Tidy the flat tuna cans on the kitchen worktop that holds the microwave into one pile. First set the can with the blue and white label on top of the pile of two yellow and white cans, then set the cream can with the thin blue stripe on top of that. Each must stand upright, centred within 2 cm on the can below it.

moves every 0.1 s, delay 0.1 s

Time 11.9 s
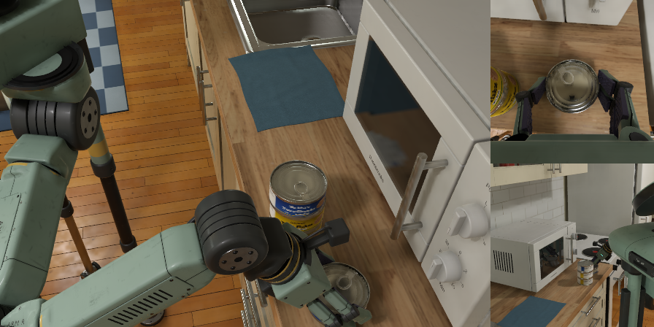C546 R535657341560578517527500404084e421655321

R500490499500503500500e503496499
R500477498500506500500
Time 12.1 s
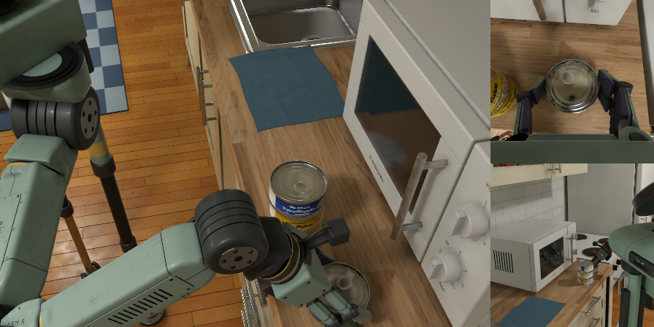C546 R535656341560578516526500403084e421654321

R500460499500509500500
R498449502499512500500
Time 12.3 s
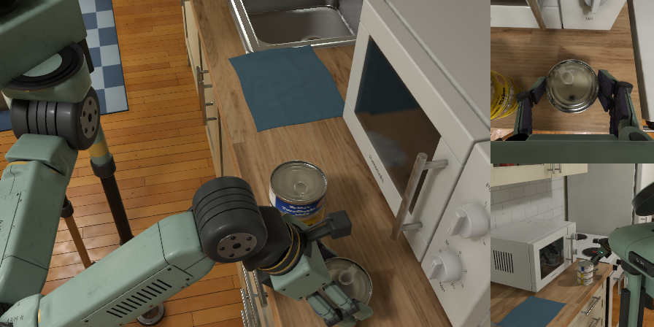C546 R535648340561579512520500402084e423649320

R495443510499513499500
R491447518500513499500
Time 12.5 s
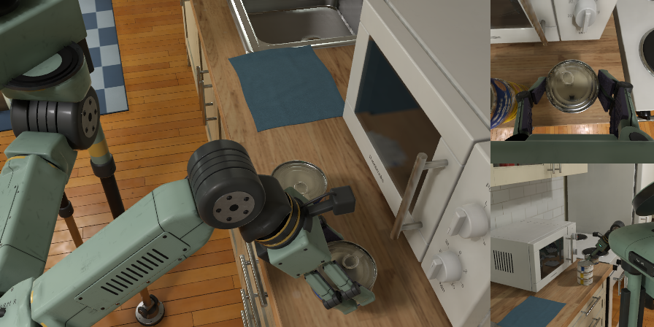C546 R534637342562578506510499401084e424640319

R488455530500513500500
R486464539500512500500
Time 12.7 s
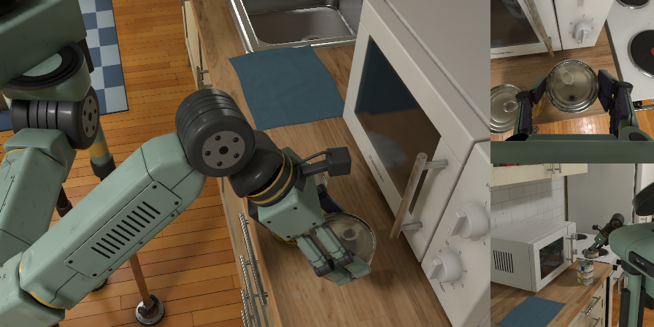C546 R531625350562578498498499400084e425631319

R484474547500512500500
R482483551501511500500e512466505
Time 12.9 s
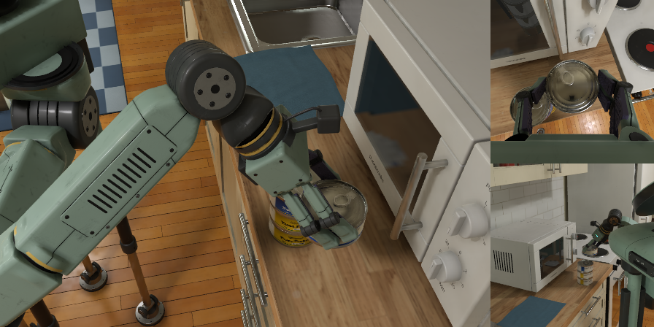C546 R527620360562578493489499401084e426622319

R482492554501511500500e516467507
R482499553500510500500
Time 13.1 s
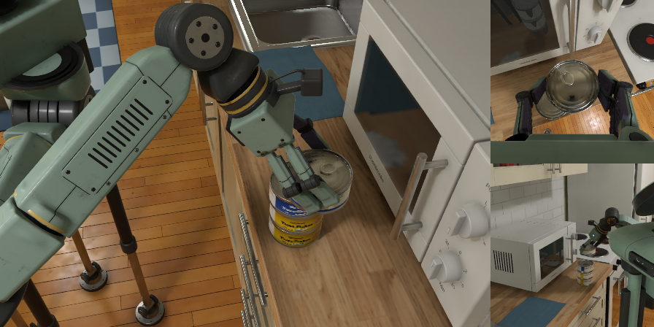C546 R525619368562578490484500401084e430616321

R484503549500509500500
R485504544500507500500
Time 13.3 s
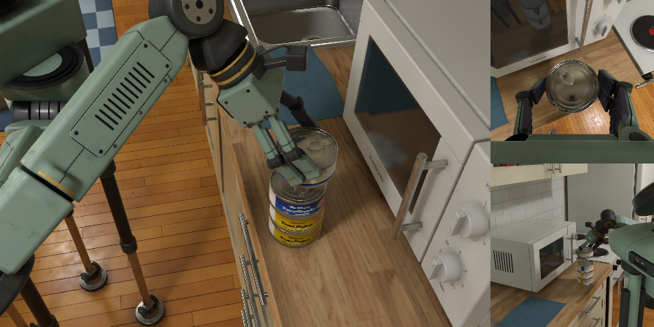C546 R521620381561578484475499403084e433608323

R490504531501504500500
R493503521501502501500
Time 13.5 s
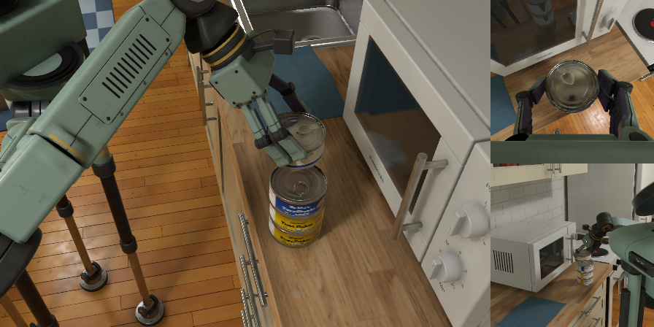C546 R519620386560578483473499404084e436603325

R497501510
R499500504
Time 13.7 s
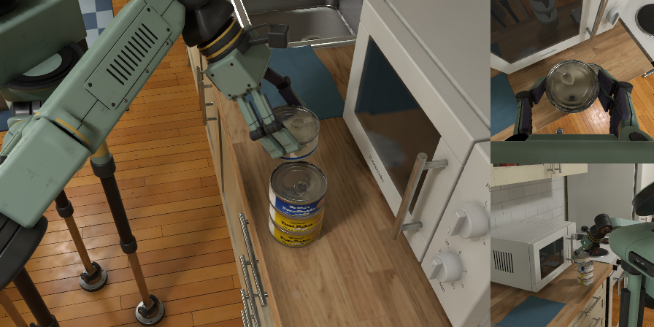C546 R518621388560578483473500404084e437601326

hold
hold
R503501488
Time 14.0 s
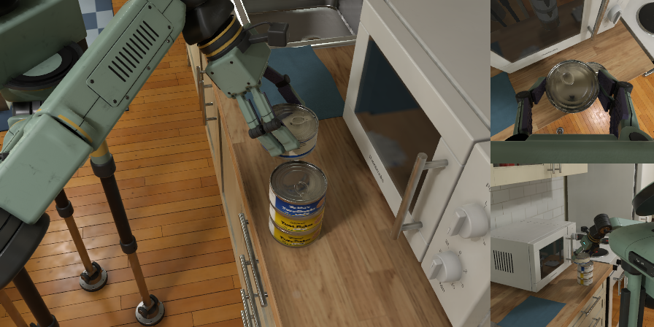C546 R518621388560578483473500404084e437601326

R506504476
R508508469
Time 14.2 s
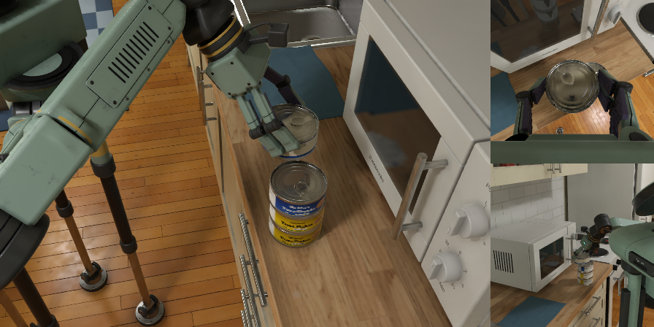C546 R519622384559579483473500404084e435604324

R508511470
R505513479500500499500
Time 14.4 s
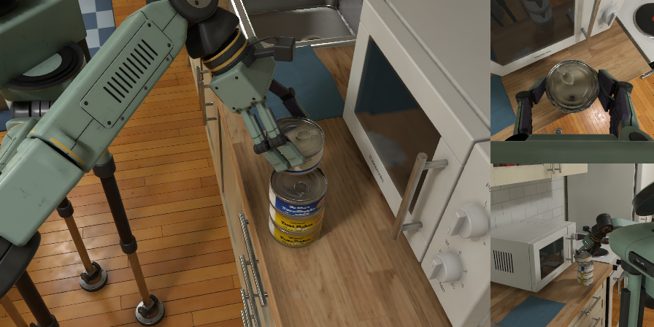C546 R521624378560579483473500404084e432609322

R502513488
R501510496
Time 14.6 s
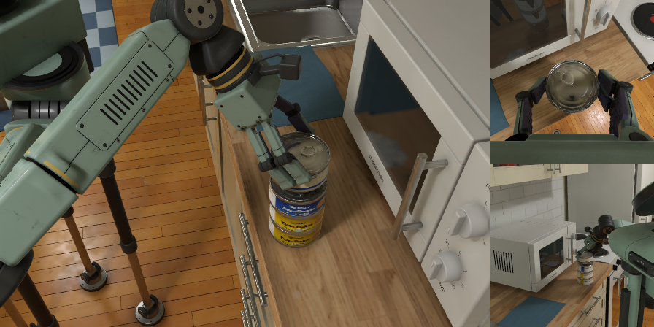C546 R522626375560578484473500404084e430612321

R500506499
R500503500
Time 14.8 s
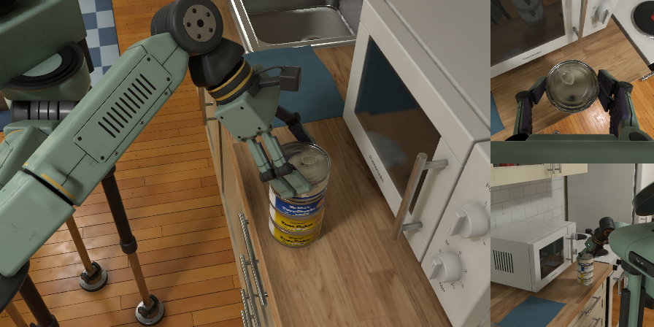C546 R522628374560578483473500404084e429613321

hold
hold
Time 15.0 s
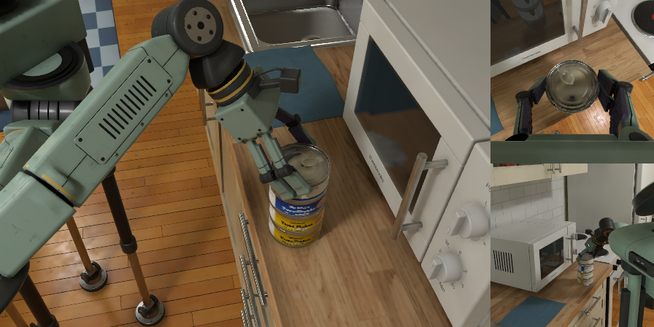C546 R522628374560578483473500404084e429613321

R500501500500500500520
hold
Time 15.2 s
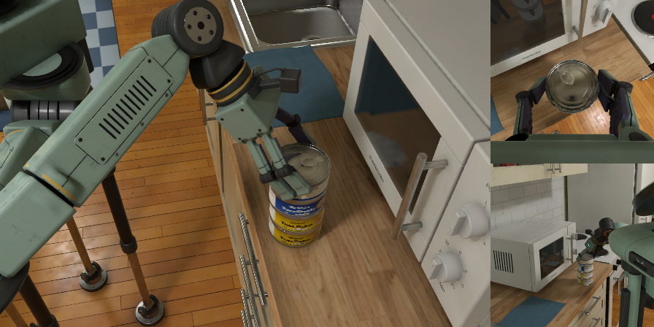C546 R522628374560578483473500404084e429613321

hold
hold
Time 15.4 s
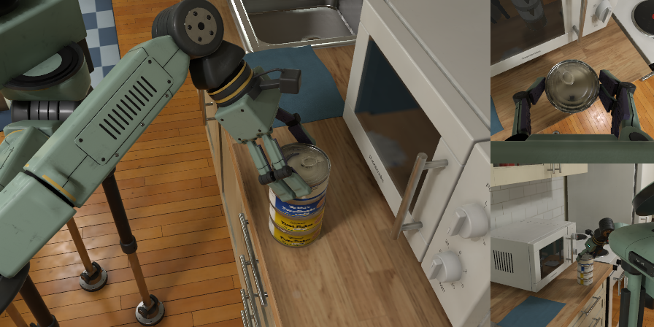C546 R522629374560578483473500404100e429613321

hold
hold
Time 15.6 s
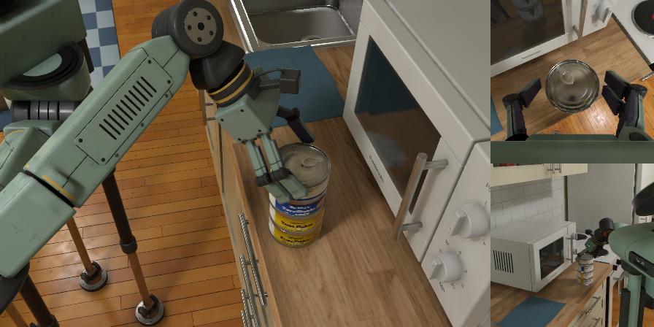C546 R522629374560578483473500404104e429613321

R496495501500500500516
R489485503e499496501
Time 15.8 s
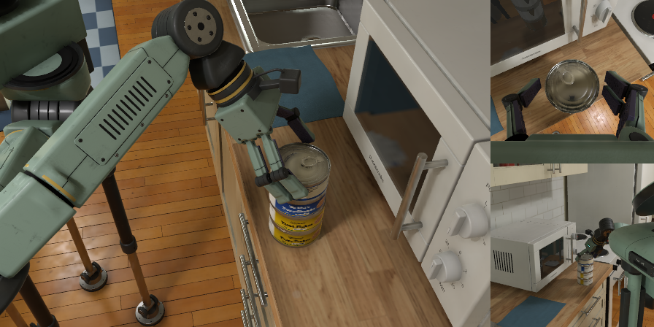C546 R521627375560578483473500404108e429613321

R481472505
R475461507
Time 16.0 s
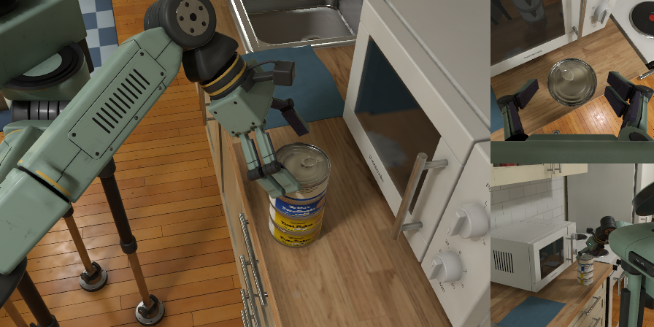C546 R516621376560578483473500404120e428611322

R471455508
R470455508
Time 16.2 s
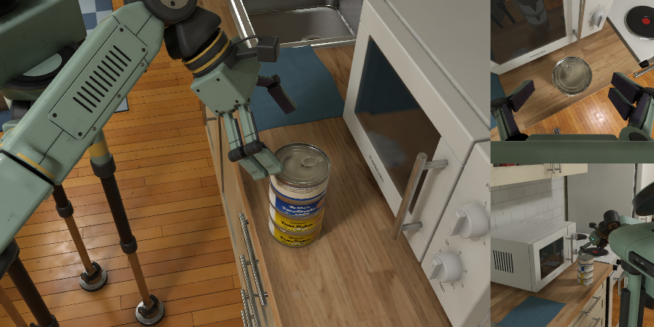C546 R510611378561578483473500404120e426606323

R474461506
R482474504e483478509
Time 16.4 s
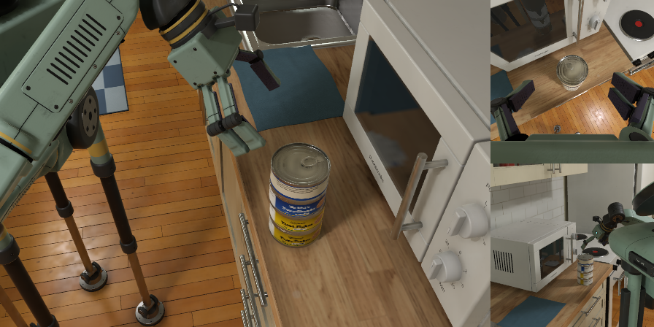C546 R505604379561578483473500404120e424602324

R491486503e482482508
Re489490505
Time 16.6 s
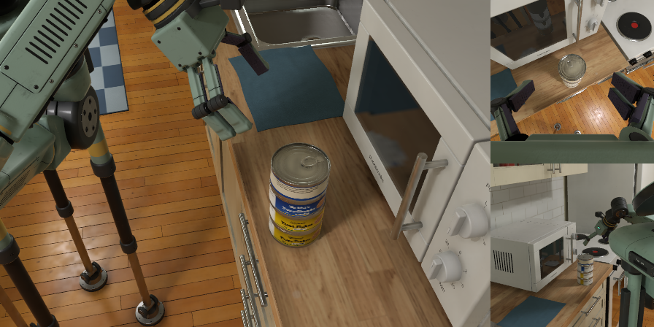C546 R504601379560578483473500404120e420598326

hold
hold
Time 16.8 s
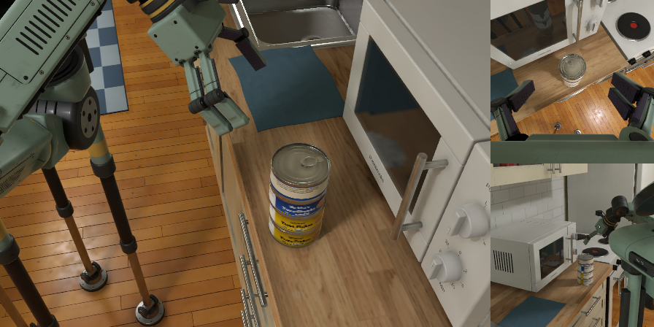C546 R504601380560578483473500404120e419597327

hold
hold
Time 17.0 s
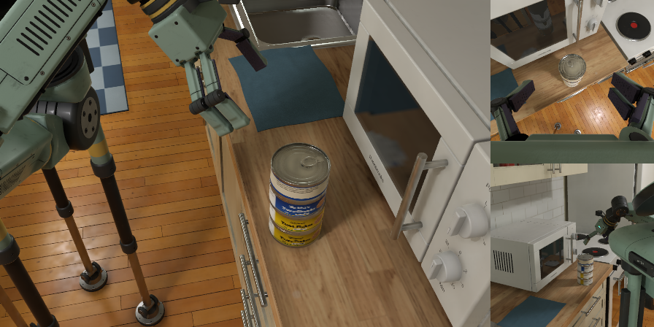C546 R504601379560578483473500404120e419597327

hold
hold
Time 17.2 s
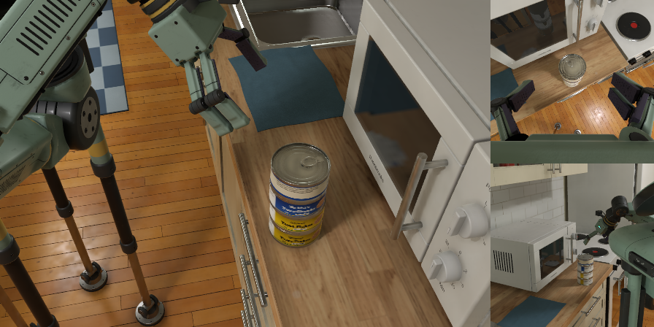C546 R504601379560578483473500404120e419597327

hold
hold
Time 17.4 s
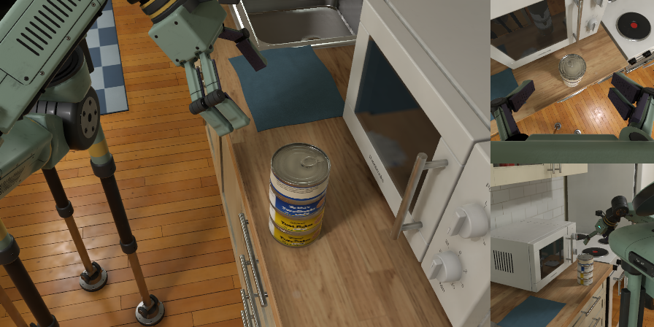C546 R504601379560578483473500404120e419597327

hold
hold
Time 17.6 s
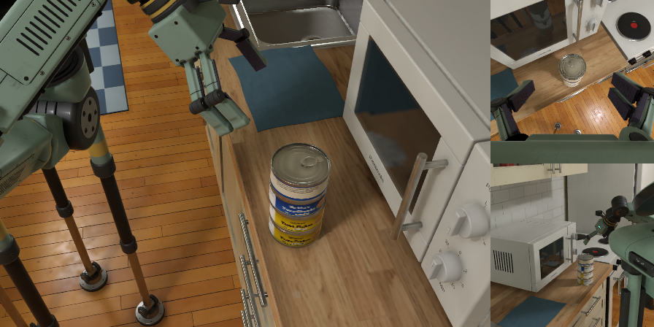C546 R504601379560578483473500404120e419597327

done
